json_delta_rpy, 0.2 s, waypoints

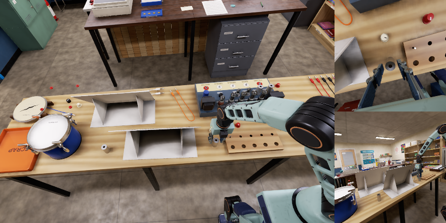R 385 267 66, 1 0 -100, -1 -100 0, 48. Base. Camera -17 503 945, 57 2 -82, -5 -100 -6

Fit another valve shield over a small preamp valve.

{"arm": {"position": {"x": -0.1, "y": -0.4, "z": -10.9}, "rotation": {"roll": 0.2, "pitch": -0.1, "yaw": 0.0}}, "base": {"forward": -0.1, "left": 0.1, "turn_left": 0.0}}
